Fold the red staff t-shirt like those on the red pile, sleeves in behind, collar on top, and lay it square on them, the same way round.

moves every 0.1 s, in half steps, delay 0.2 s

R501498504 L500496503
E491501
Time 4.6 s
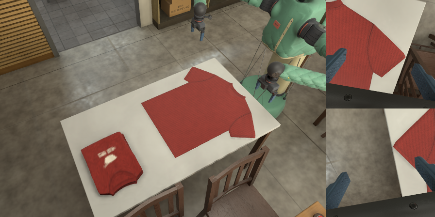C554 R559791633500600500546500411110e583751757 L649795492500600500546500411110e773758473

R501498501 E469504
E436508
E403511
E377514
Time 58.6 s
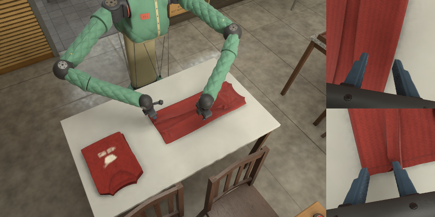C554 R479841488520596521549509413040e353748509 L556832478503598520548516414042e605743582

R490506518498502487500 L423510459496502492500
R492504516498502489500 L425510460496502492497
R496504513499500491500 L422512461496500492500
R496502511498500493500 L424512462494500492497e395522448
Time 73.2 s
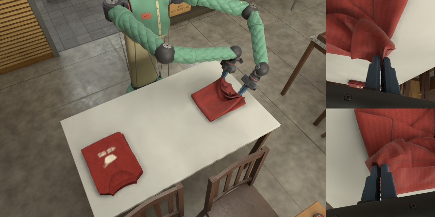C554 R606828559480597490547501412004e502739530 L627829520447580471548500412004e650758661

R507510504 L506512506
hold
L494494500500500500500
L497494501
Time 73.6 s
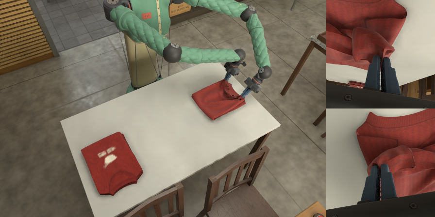C554 R611835562478597488547500412004e506743534 L633836523445578470548500412004e650761662

hold
hold
hold
hold
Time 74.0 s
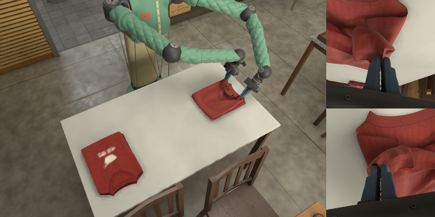C554 R611835562478597488547500412004e506743535 L632836523445578470548500412004e650762662

hold
R503500509499500502500 L506500502496500507500
R509506516 L516506503493500515500
R514508522497500503500 L520510504490500518500
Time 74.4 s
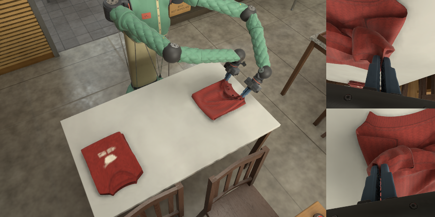C554 R611835562478597488547500412004e507743535 L633836522444577470548500412004e650762663

R513508519497500503500 L518508502490500516500
R513506519499500504500 L518508502490500516500
R509506516499500504500 L516504501490500516500e487528481
R508510513 L513512504491500514500
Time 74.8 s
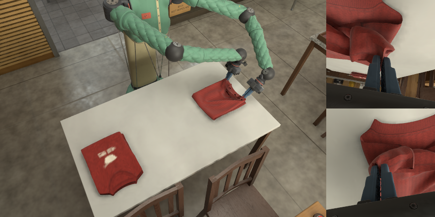C554 R615838566476596487547500412004e512745541 L637838523435568465548500412004e648768663

R509516511497500501500 L511514506494500511500
R508518509 L506520506495498509500
R508518509499500502500 L509518505495498509500
R508518507 L511518506496500507500
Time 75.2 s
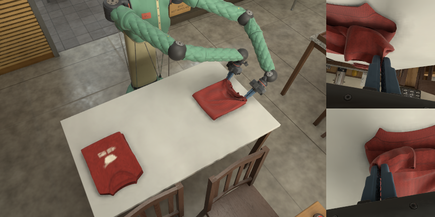C554 R617841569474595486547500412004e515748545 L641842524429559462548500412004e647773663

R508518509 L511516506496500507500
R508518507497500501500 L508518507495500509500
R508518509 L506518506495500509500
L505508504
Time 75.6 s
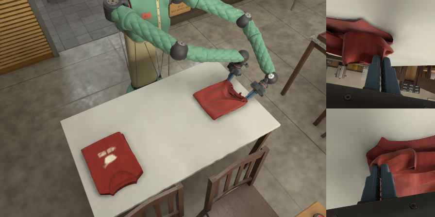C554 R619845570473595486547500412004e517750548 L643846524426554460548500412004e646776662

R497500501 L499502502
hold
hold
hold
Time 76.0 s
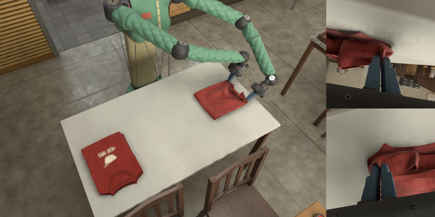C554 R621848571472595484548500412004e519752551 L644849525424550458548500412004e644779662

hold
L497496501
L496494501
hold
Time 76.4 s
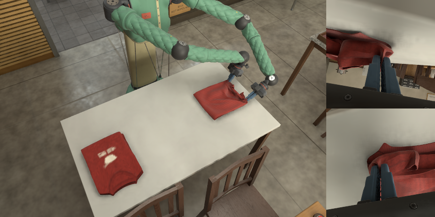C554 R621848571472595485547500412004e519752551 L644849525424550458548500412004e644779662

hold
hold
R492490497e508518513 L494490498
R487482496499500502500e502512507 L487482496
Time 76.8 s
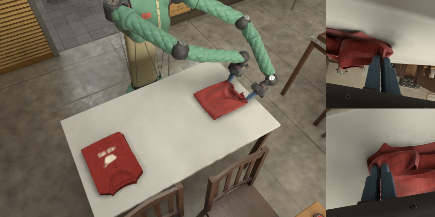C554 R621848571472595485547500412004e519752551 L644849525424550458548500412004e644779662

R476468490 L476466490
R468454487499500502500 L467454485501500498500e502488482
R456440479499500504500 L459438478
R448430474498500506500 L449426475503500497500
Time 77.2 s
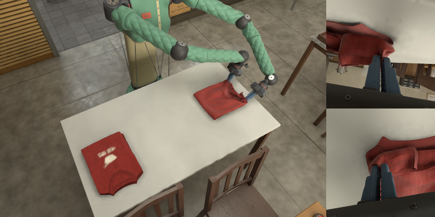C554 R618845570471594484548500412004e517751548 L642845524424550458548500412004e645778662

R441422469498500506500 L442422472
R439422469498500506500 L439420469501500496500e501478471
R437424468497500508500 L437424466e500476468
R436428470497502508500 L439428469501500498500
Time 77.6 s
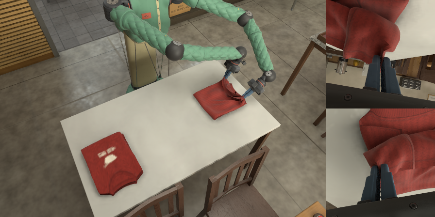C554 R608831564469593483548500412004e509740537 L632831518425552459548500412004e647772662

R437430468498502506500 L437430468501500498500
R435434468498500506500 L435432468501500496500
R433440467497500508500 L436438466501500496500e494482454
R433442467496500507500 L434440465501502496500
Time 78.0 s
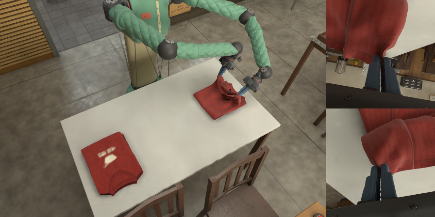C554 R593814556465592481548500412004e496727525 L617815510427554460548500412004e648764658

R435444468496502505500 L433444467
R435448468498502506500e464448482 L435446468503500497500
R435454468497500508500e470436490 L437452468
R433454467497500508500e466444489 L433452467501500496500
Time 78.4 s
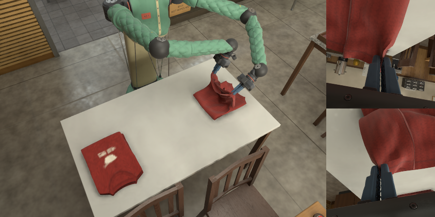C554 R579803549462590479548499412004e485716518 L604803503428557461548500412004e647759650

R433458467498500506500e458468482 L433460467
R434462465498500506500 L432462464501500496500
R432468464498500506500e459472484 L434466465e482486441
R434470465496502505500e465446497 L434470465501500496500
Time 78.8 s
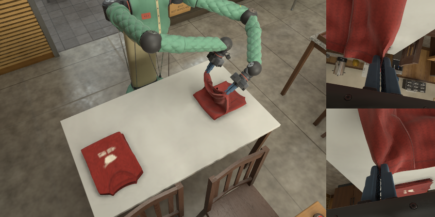C554 R567795542458588477548500412004e477706515 L591795496429559462548500412004e646756643

R436472470496502505500e467452497 L437472468
R441476474498500506500e465478490 L440476471501500496500
R449484476499500504500 L449482476
R458488480499500504500 L460490480
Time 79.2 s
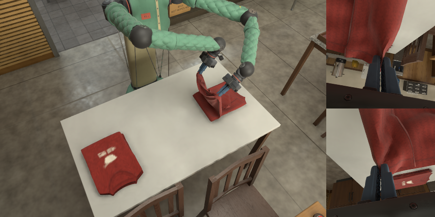C554 R553789535455586475548499412004e466694513 L577789488430561462548500412004e643751633

R471492486 L473492487
R484494492 L484492492501500498500
R499498502 L499496502
R513500511 L511500510500500500500
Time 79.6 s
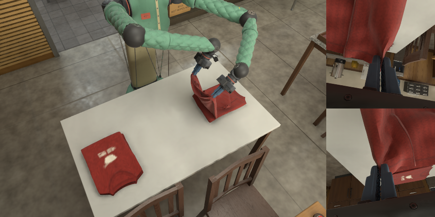C554 R544787530453584474548500412004e458691510 L569787483431562463548500412004e640750627

R529506520 L529506520499500504500
R544512527497500501500 L544512527e507522523
R554520533 L554520533499500504500e508524526
R561528537 L560526535497500503500e509530535
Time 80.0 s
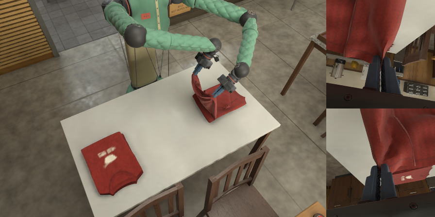C554 R548788532452584474548500412004e462693512 L572788485431562463548500412004e641751629

R561534537 L559532537497500503500e507534534
R562536536 L559536537499500504500e506534534
R561540537 L562540536499500504500e504536533
R561544537500500500500 L562546536498500506500e501538528
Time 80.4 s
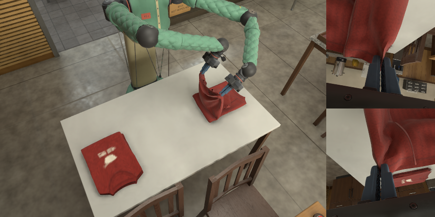C554 R561794539451583473548500412004e476698517 L585794493429559461548500412004e645755639

R563552538 L561552537496500505500e501538530
R563556538 L561556537497500503500
R563562538 L562562536499500504500
R563564538 L560564535499500504500
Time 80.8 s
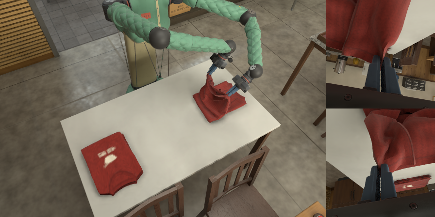C554 R575804547451583474548500412004e491707524 L599804500427555460548500412004e647761649

R562568536e571588553 L558568534499500504500e492538512
R561574537498500499500e569596559 L560572535497498503500e491538508
R552570532 L551568530497500503500e487542500
R545562530 L544562527e487540496
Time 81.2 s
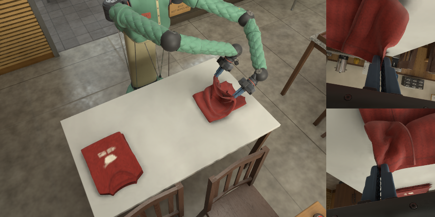C554 R590819555451583474548500412004e506721534 L613819508425553460548500412004e647768656

R532544519 L530544518499500502500e487530487
R519526513 L517526512
R504510506 L504508506
hold
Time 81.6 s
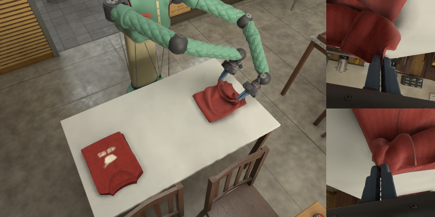C554 R601833561450583473547500412004e515734544 L623833513424550459548500412004e646774658

L497496501
hold
hold
hold
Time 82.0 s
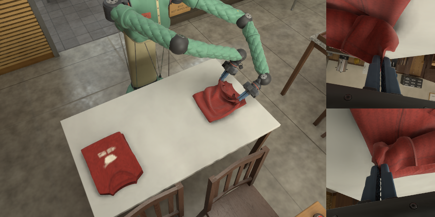C554 R601834561451583473548499412004e516735545 L624835514424550459548500412004e645775659

hold
R497496501
hold
hold
hold
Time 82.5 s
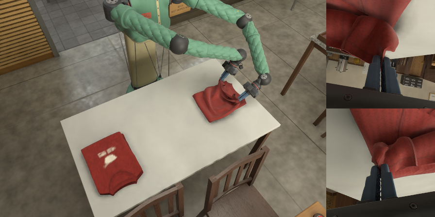C554 R602834561451583473548500412004e516736545 L624835514424550459548500412004e645775659

hold
R499498502 L503496505
R504500506501500498500 L508496509
R511502512503500497500 L515498513
R516504516504500495500 L521500520
R520506517504500493500 L526504523
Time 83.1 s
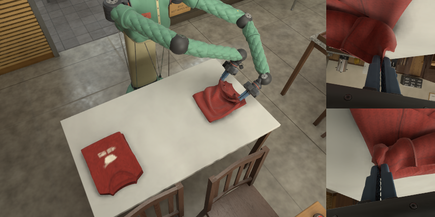C554 R603835562452583473548500412004e517736546 L626835515424550459548500412004e645775659

R521510518503500492500 L528506524
R521512518503500492500 L527510522
R521514518504500493500e518542527 L527512522e495508490
R522516516504500493500e509560522 L525514521
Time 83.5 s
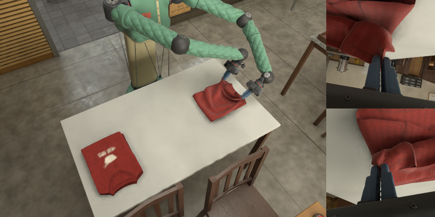C554 R608837566455586476548500412004e519738548 L632836520424550459548500412004e646775662

R520520515503500492500e508570522 L525516519
R517520512503500492500e508566522 L522518516
R515518511502500494500e508562526 L519516513
R510512508501500496500e510552527 L513510511
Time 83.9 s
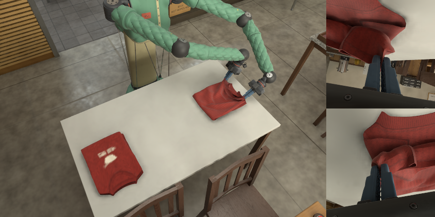C554 R613842569460589478548500412004e519747550 L638841524424550459548500412004e646776664

R506508506501500496500e511538525 L506504506
Re510526520 L501500504
hold
hold
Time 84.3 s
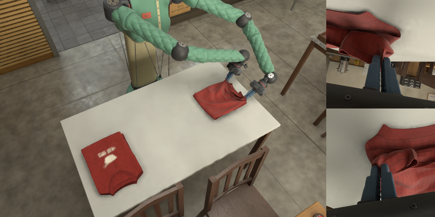C554 R616845570462590479548500412004e519755551 L641843526424550459548500412004e646776664

hold
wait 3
R497500501501500498510 L498500499500500500510
R497502501504500495508 L498502499500500500508
R496504501504500493500 L497504501
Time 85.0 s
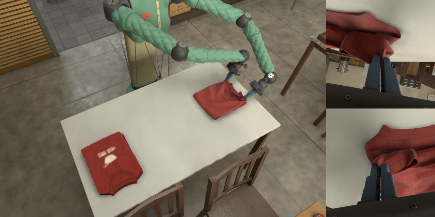C554 R616845570462590479548500412004e519755551 L641844526424550459548500412004e646777664

R497504501504500493500 L499502502500500500511
R506502506504500493503 L504500506501500498500
R514500509506500489507 L514498509501500496506
R519498513506500487500 L518498510502500494500
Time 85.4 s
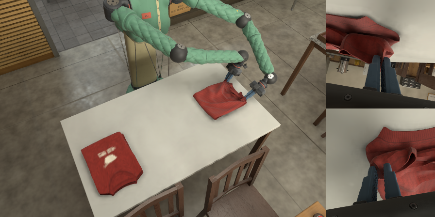C554 R616846570466592482548500412012e517756549 L641845526424550459548500412013e645777664

R519498513506500487503 L518498510502500494503
R517500512506500487500 L516498510
R515498511506500487504 L516494510504500495504
R508484507506500489500 L511482506506500489500
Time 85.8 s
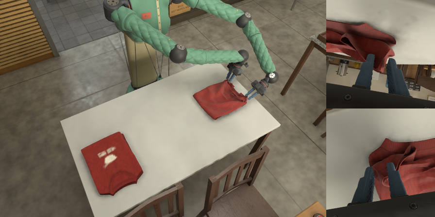C554 R620847573474595486548500412022e516757549 L645845527425553459548500412022e646776665

R499468502505500491505 L508468503507500485505
R494458500505500491500 L504462501510500482500e506472483
R492458499505500491504 L502464501510500482504e506468481
R494460498505500491500 L504464501510500482500
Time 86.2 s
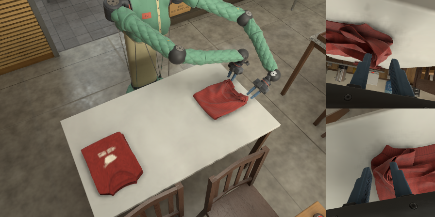C554 R623844574481598490548500412031e514757546 L648843528429559461548500412031e647773666

R496460501505500491505 L506464502510500482505
R496460501505500491500 L504462501510500482500
R496462501505500491500 L501466503508500482500
R496474501 L501476503
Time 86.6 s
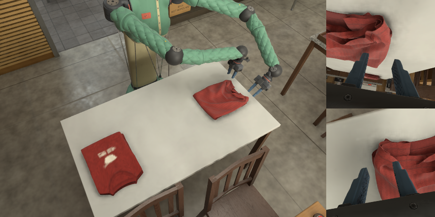C554 R622835573488599494548500412040e509752539 L650835529439572467548500412040e650763666

R496490501
hold
hold
hold
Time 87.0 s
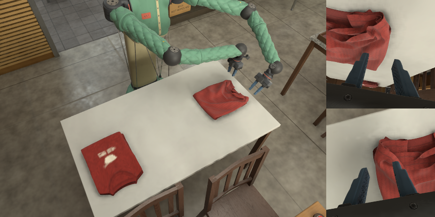C554 R621831573491600495548500412040e507751537 L650831529443576469548500412040e651760667

hold
L494494500501500498500
R496496501 L494494500
R496496501
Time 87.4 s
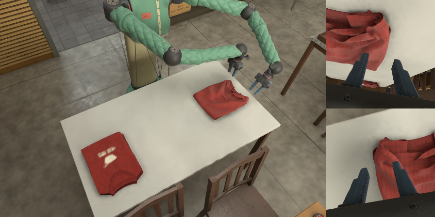C554 R621831573491600495548500412040e507751537 L650832529443576469548500412040e651760667

hold
hold
hold
R492494499500502500500 L492494499500502500500
R486494497501506498500 L489492496501504498500
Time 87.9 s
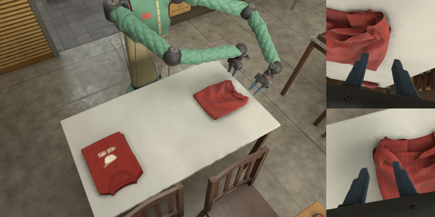C554 R621831573491600495548500412040e507751537 L650832529444577469548500412040e651760667

R479492493501510498500 L480490491500510494500
R472490489503514499500 L473488487501514492500
R463486483503520497500 L462486481501520490500e490500448
R456486481503524497503 L455486478502524488503e489494444
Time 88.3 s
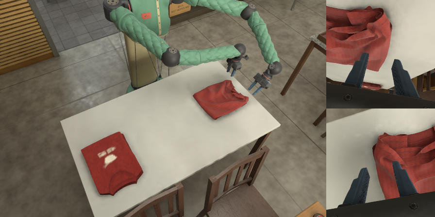C554 R618830572492600496543500410040e505751534 L647831527444578472543499410040e650760665

R449486476505528497500 L449484475501528485500
R445486475505530497504 L446484473501530484504
R446488473505532497500 L444486473502532482500
R446488473506532496500 L446488473502532482500
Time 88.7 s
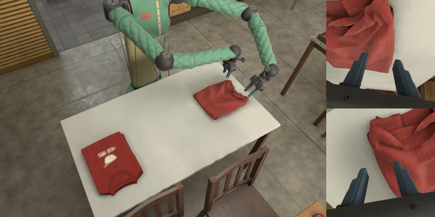C554 R609828567494600501525502403044e496751526 L638828522448583483525496403044e649758657

R448490474506530496500 L445490475501532484500e479494430
R446492473505532497500 L444490473499534483500e478490427
R448494474505532497503 L446492473499534483500
R449496475506532496500 L448494474501532484504
